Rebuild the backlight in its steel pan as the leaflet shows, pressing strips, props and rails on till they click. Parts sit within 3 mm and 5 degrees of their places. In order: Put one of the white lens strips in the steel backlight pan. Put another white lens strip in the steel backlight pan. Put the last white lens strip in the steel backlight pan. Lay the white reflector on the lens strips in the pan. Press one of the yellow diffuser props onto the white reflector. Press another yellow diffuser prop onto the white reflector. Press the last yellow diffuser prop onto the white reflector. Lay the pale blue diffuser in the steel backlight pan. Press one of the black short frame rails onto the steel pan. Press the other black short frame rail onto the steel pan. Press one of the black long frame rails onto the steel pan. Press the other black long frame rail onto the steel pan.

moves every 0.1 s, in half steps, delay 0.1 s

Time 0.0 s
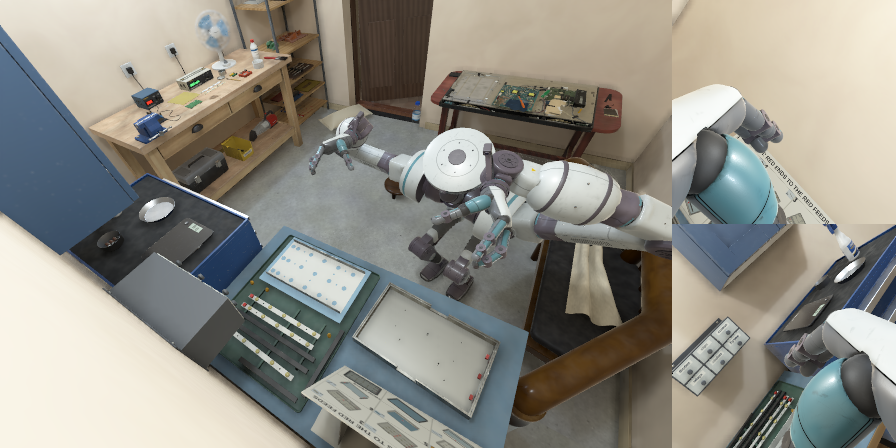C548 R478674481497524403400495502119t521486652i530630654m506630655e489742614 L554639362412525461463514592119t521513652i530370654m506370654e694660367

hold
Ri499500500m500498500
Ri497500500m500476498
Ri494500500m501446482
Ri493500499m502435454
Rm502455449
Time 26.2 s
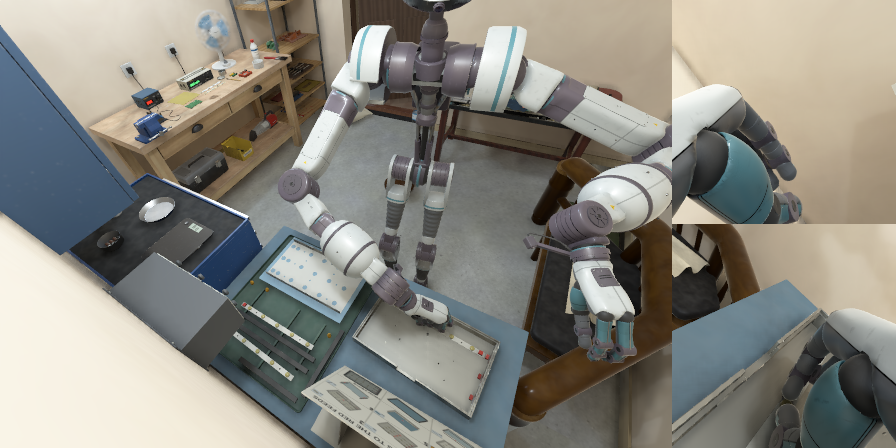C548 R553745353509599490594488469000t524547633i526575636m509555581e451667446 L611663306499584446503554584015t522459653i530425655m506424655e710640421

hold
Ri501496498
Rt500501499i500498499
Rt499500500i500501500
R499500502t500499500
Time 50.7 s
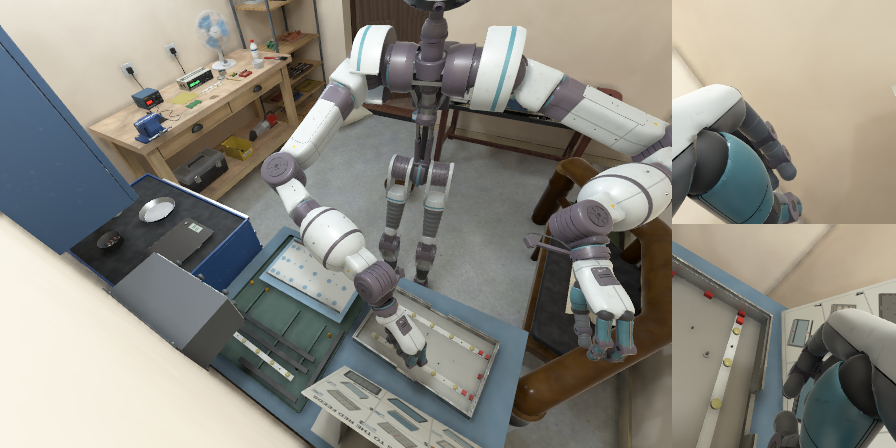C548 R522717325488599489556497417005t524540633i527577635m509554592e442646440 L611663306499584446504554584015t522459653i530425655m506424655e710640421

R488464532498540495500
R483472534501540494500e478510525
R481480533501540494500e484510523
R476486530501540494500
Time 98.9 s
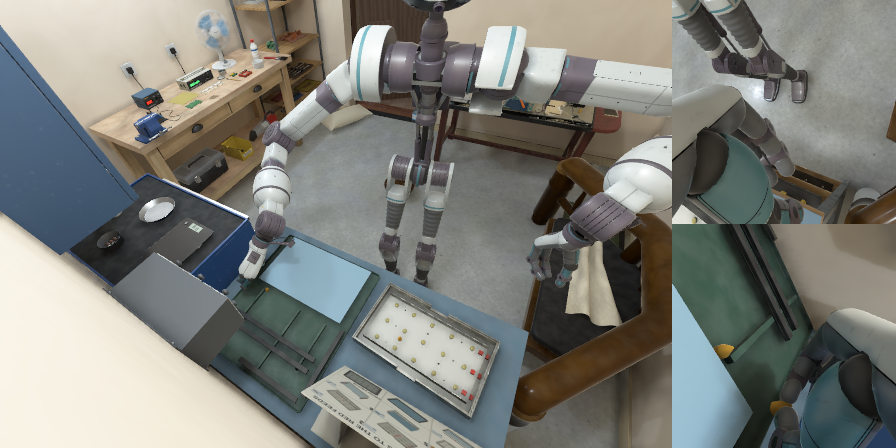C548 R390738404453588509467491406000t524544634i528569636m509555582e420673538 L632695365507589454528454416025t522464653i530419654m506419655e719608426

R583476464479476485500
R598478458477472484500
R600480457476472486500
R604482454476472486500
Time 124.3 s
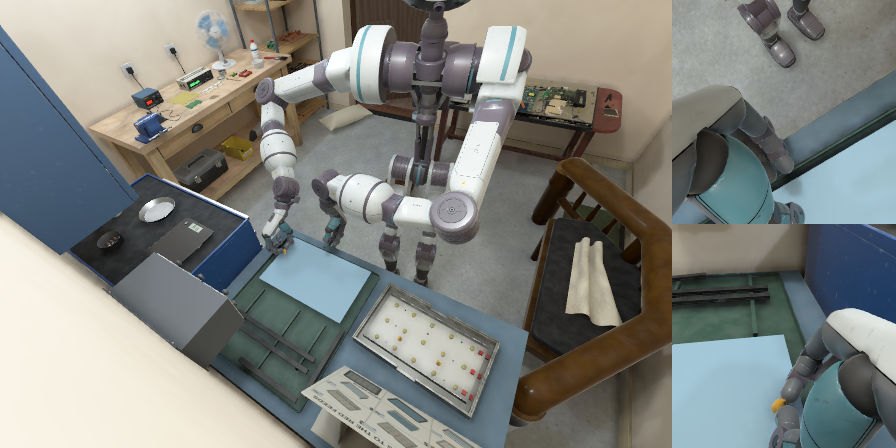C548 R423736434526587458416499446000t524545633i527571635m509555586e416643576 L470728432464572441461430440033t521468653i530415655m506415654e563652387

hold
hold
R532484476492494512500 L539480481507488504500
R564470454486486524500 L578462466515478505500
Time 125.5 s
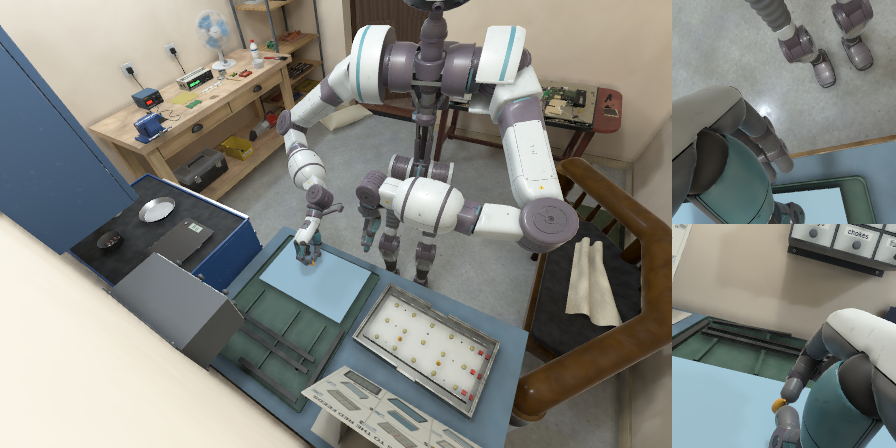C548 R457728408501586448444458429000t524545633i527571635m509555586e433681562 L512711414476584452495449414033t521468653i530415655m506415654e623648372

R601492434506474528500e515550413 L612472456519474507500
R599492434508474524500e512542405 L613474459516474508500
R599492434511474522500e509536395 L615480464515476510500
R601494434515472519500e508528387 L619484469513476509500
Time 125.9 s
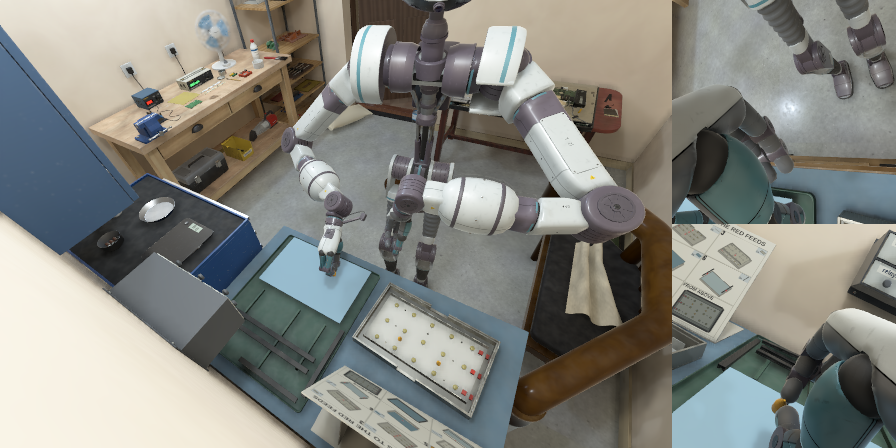C548 R477726394493587452466453419000t524545633i527571635m509555586e436690543 L534705406479588458514460410033t521468653i530415655m506415654e656643378

R601496434519470516500e507522380 L621490474513476509500
R598492431520470514500e508512374 L620490476509476509500
R597498433523468512500e510504370 L616496483508478511500
R594498434524468510500e511498369 L605498488506480510500
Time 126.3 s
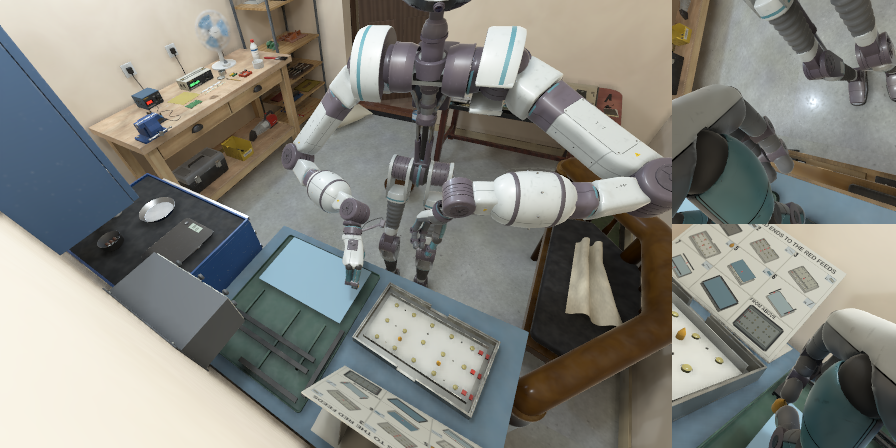C548 R497726381491592462489461409000t524545633i527571635m509555586e438694518 L558703401480590461531468410033t521468653i530415655m506415654e687634393

R591500436524466506500e512490371 L568500494504488506500
R587502439523466503500e514484375
R579502437525468499500e516476380 L499500497
R575504437524468497500e519472384
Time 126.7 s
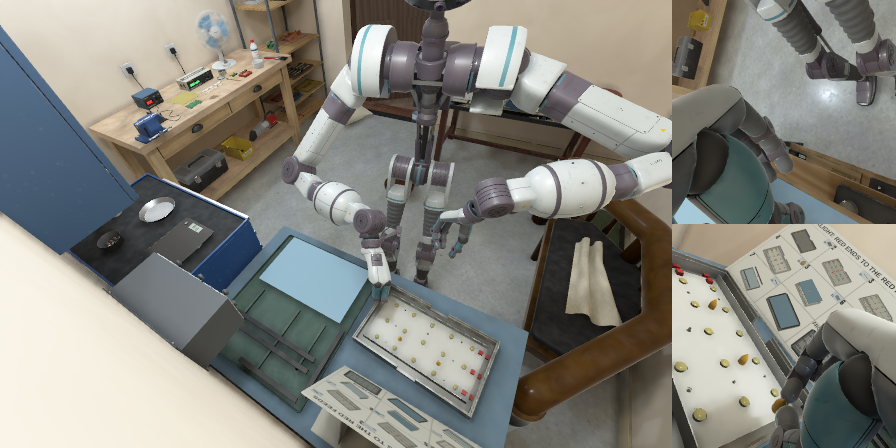C548 R515726369493597475512476404000t524545633i527571635m509555586e441691493 L570703400478590461539472412033t521468653i530415655m506415654e697629400

R573504441523468494500
R573506445524466492500
R570504446523468489500
R567504444522468487500
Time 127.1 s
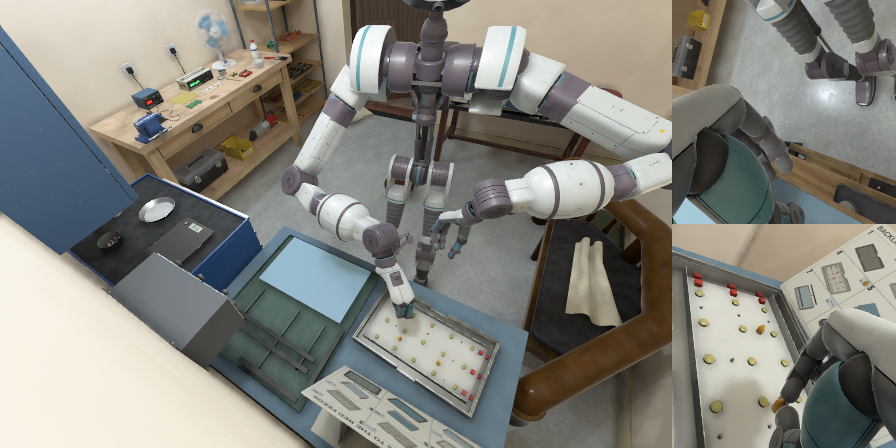C548 R530728358500600491534492406000t524545633i527571635m509555586e447685471 L569703400479590461538471412033t521468653i530415655m506415654e696629400

R561510446523468485500
R556512448522470484500
R544528457516478486500
R531542473510484489500
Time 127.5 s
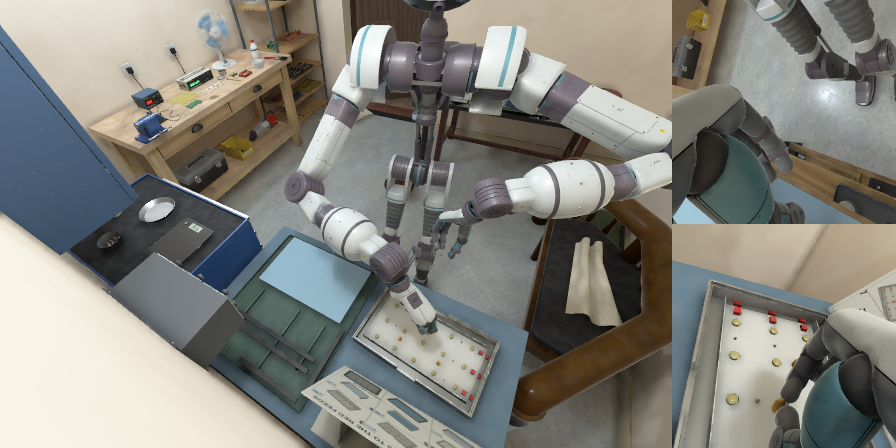C548 R543730348509599507553502415000t524545633i527571635m509555586e455680455 L569703400479590461538471412033t521468653i530415655m506415654e696629400

R514536489
R505514496
hold
hold
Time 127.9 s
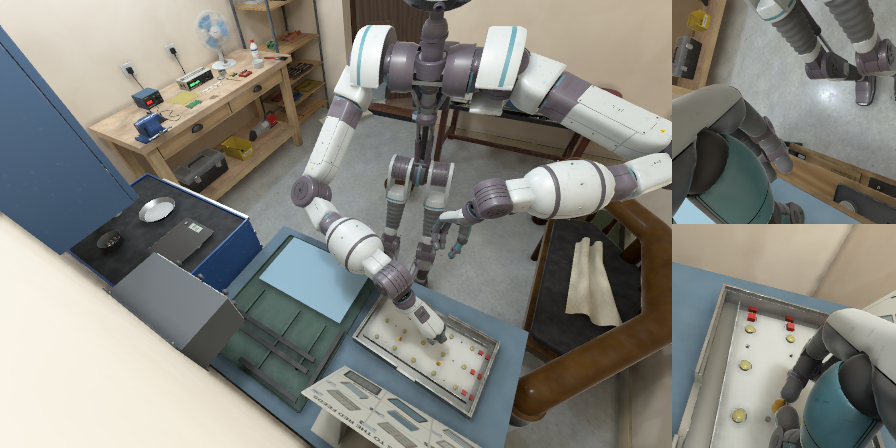C548 R546735346511599511558502418000t524545633i527571635m509555586e458681453 L569703400479590461538471412033t521468653i530415655m506415654e696629400

Ri499499500
hold
R500510500
R499526502
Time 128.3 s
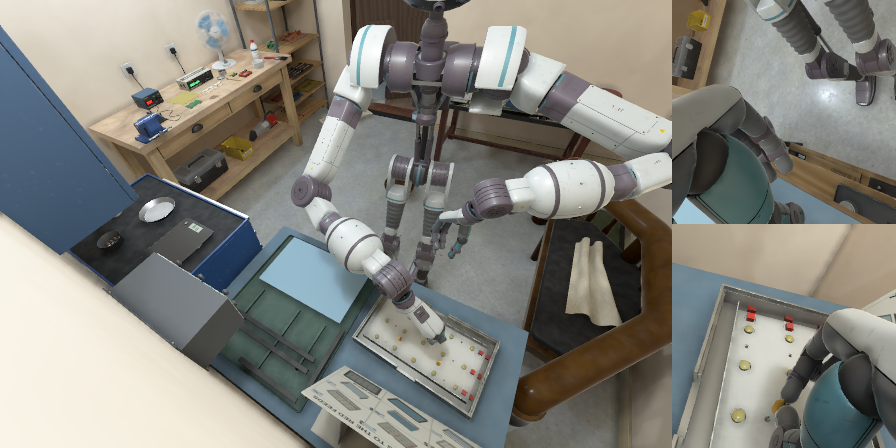C548 R546735346512599511557502418000t524545633i527570635m509555586e458681454 L569703400479590462538471412033t521468653i530415655m506415654e696629400

R501536503501500503500
R502532501
R501522498
R500518500i500500499
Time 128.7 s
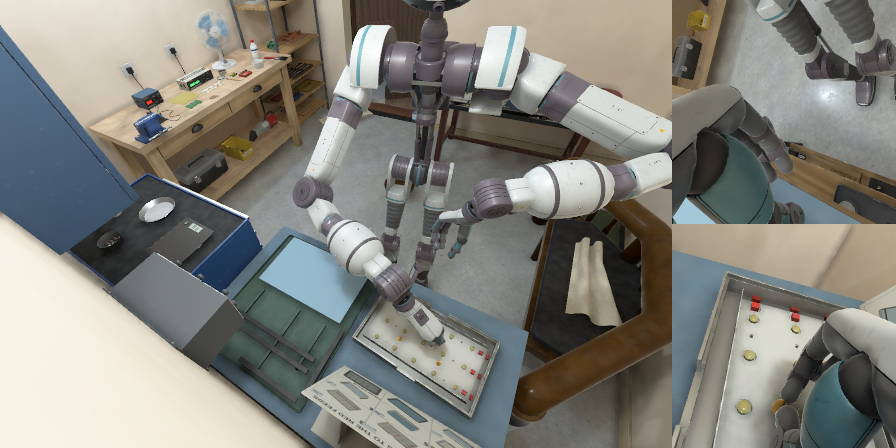C548 R546741346510599511557503418000t524545633i527570635m509555586e460683454 L569703400479590462538471412033t521468653i530415655m506415654e696629400

R500512500
Ri500500499
L500500500
hold
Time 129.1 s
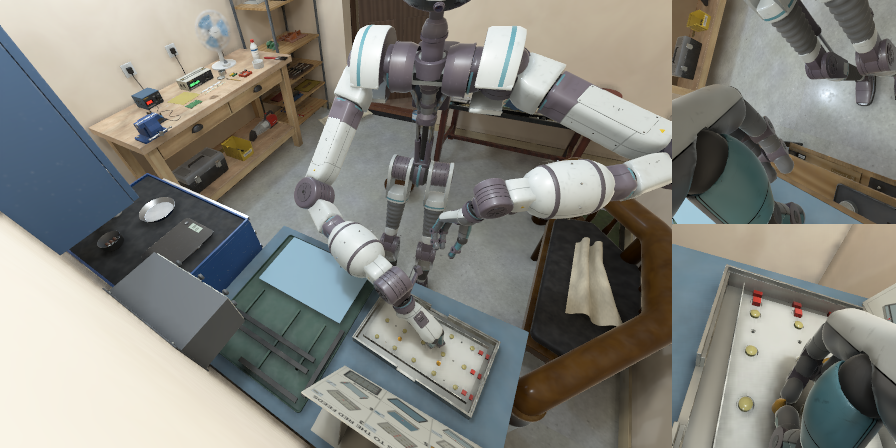C548 R546743346511599511557503418000t524545633i527571634m509555586e461683454 L569703400479590462538471412033t521468653i530415655m506415654e696629400

hold
R500502500495500497500t500496500i499505501e492500507
R500502500489500495500t500494500i498508501m500499503
R500502500488500492500i498508501m500500505
R501502498488500492500t500498500i498508502
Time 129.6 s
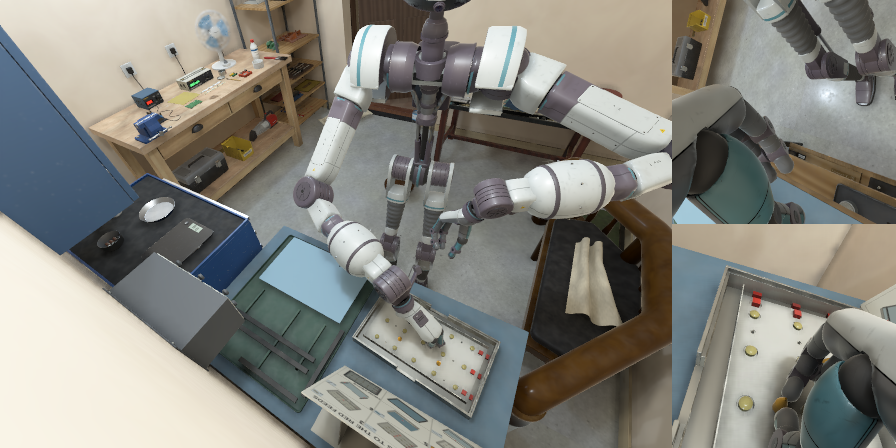C548 R546743346512599507557498418002t524541633i527573633m509554588e459684457 L569703400479590462538472412033t521468653i530415655m506415654e696629400

R503502495488500492500i498508503m499500503
R504502493488500492500i497509503
R504502493488500492500
R504502493488500492500i497511505
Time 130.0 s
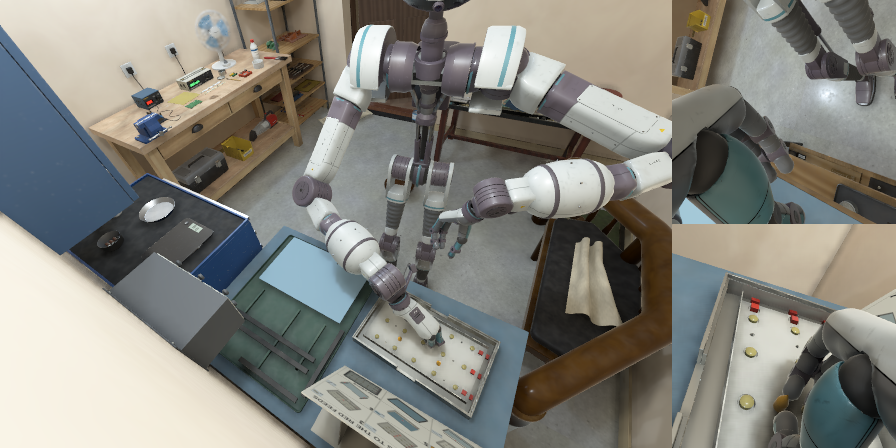C548 R547744346518598499557489419003t524540633i527573632m508554592e458687461 L569703400479590461538471412033t521468653i530415655m506415654e696629400

hold
Ri496513506
R505500494498500499500
Ri496514507
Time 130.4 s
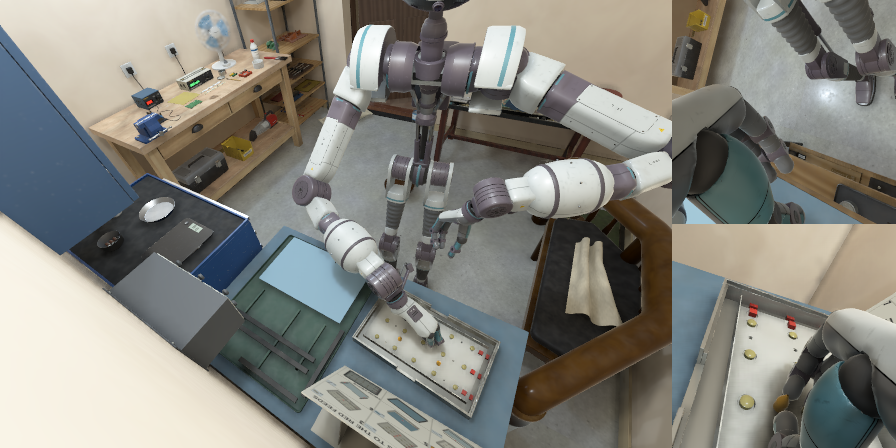C548 R547744346520598495557484419003t524540633i527573632m508554592e457688463 L569703400479590461538471412033t521468653i530415655m506415654e696629400

Ri496515507
Ri496516508
Ri496517508
R505502491t500498500i495520507
R501502489i495521507m500500501
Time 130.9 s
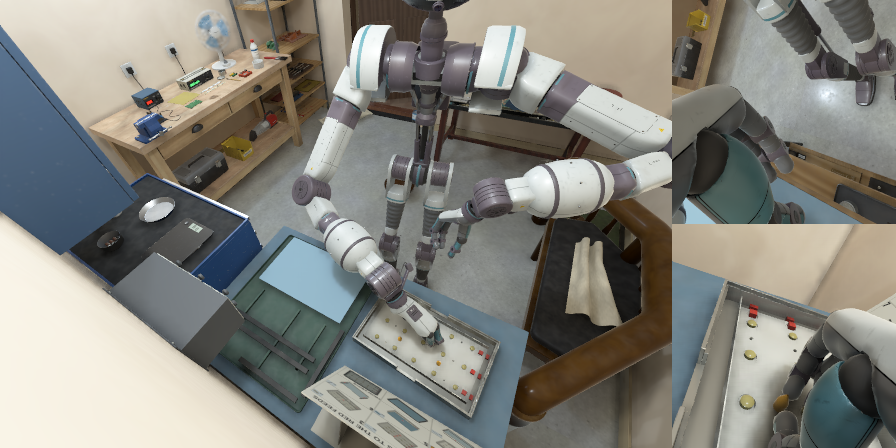C548 R546744346521598495557484420004t524539633i527574633m508554592e457688463 L569703400479590461538471412033t521468653i530415655m506415654e696629400

R497502487i495522507
R496502487i495522507
R496504487500502500500i495520507
R494504486
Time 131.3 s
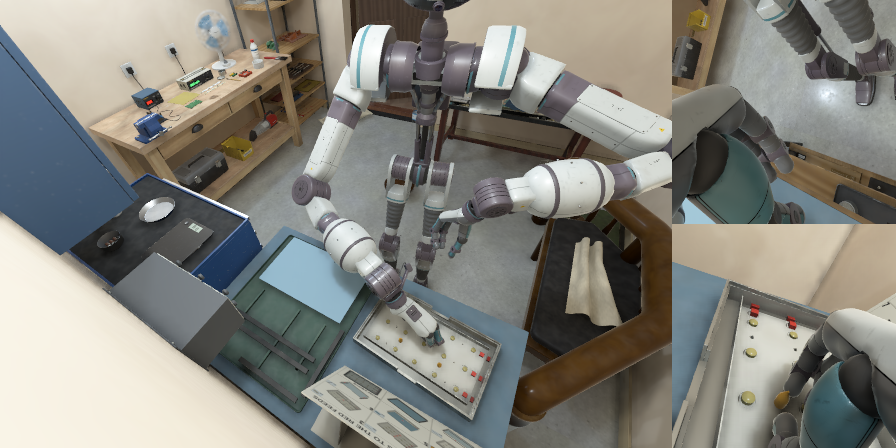C548 R546744345521598495557483420008t524538633i526579635m508554593e457687463 L569703400479590461538471412033t521468653i530415655m506415654e697629400

R494504486i495519506
R498502495i501491497
Ri503484495
Ri502485495
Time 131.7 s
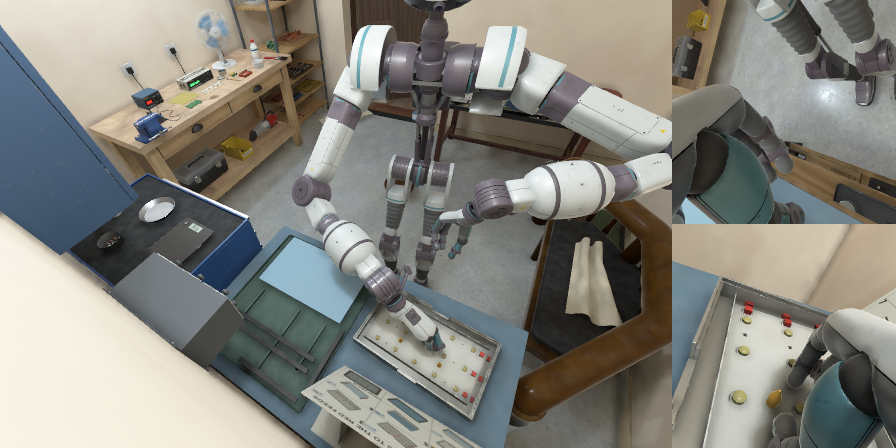C548 R545744343521598495557484419012t524537633i525586638m508554593e457687462 L569703400479590462538472412033t521468653i530415655m506415654e697629400

Ri501493497
Rt500500499
Rt500500499
R500500500499500502500
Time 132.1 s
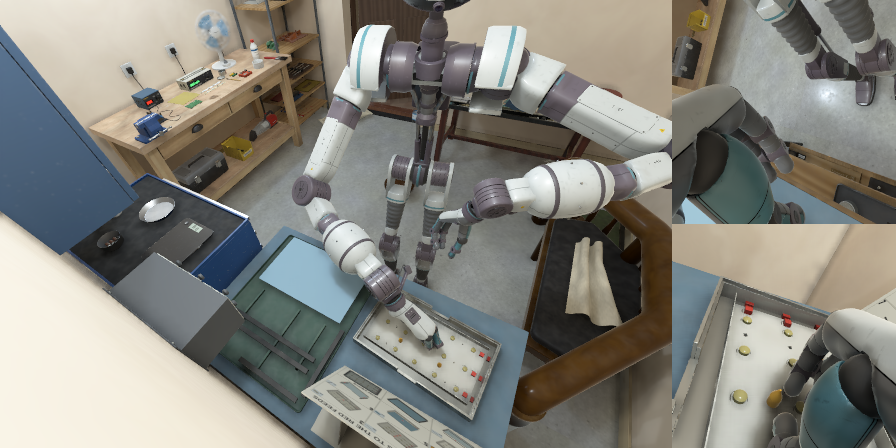C548 R545744344521598495557484419008t524538633i526579635m508554593e457687462 L569703400479590462538471412033t521468653i530415655m506415654e696629400

R504496502494502512500t500500501
R507494504488504523500t500500501
R512492504485506530500
R511492505484506532500
